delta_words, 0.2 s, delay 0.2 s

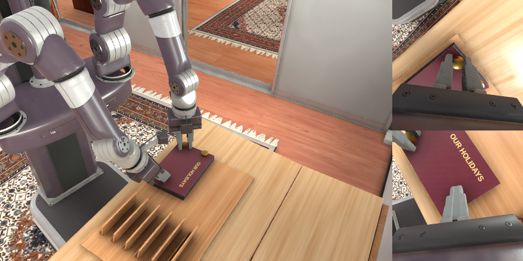R -82 693 618, 45 82 34, 61 0 -80, 0. L -28 697 755, 0 100 0, 98 0 18, 21. Base. Camera 741, 1 65 76, 100 -1 0

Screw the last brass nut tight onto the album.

R down 3 tipaway 0 open 1 L away 2 cw 53 tipleft 1 close 21 B500500500
